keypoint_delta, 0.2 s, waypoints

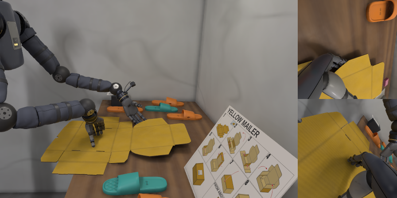R -235 514 1074, 17 99 4, -11 -2 99, 96, tips 15 -13 123, 21 106 124, 4 105 126, -13 107 122, -28 104 102. L -14 454 1276, 63 11 -77, -26 -90 -35, 96, tips 15 12 123, 21 -106 124, 4 -106 125, -13 -107 122, -28 -104 103. Base. Camera 529, 1 28 96, 100 -4 0

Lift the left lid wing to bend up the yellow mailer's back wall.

R500509502499496493500503493t501502501i500501500m499502501 L502502500499499500500499500t500500500i500501501l500498499 B500500500
